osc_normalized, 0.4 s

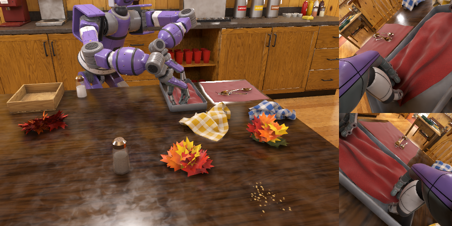R 654 -150 776, 0 1 -100, 48 88 0, 16, tips 15 31 124, 21 62 126, 4 63 125, -12 63 122. L 503 23 776, 0 0 -100, -85 -52 0, 16, tips 15 -31 124, 21 -62 125, 4 -63 126, -12 -62 121. Base. Camera 1350 -999 1258, -59 68 -44, 75 66 0

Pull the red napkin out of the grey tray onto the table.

[0.000, -0.001, 0.028, 0.000, 0.000, 0.000, 0.66, 0.000, 0.000, 0.000, 0.000, 0.000, 0.000, 0.000, 0.000, 0.000, 0.000, 0.000, 0.000, 0.002, 0.002, 0.032, 0.000, 0.000, 0.000, 0.67, 0.000, 0.000, 0.000, 0.000, 0.000, 0.000, 0.000, 0.000, 0.000, 0.000, 0.000, 0.000, 0.000, 0.000, 0.000]
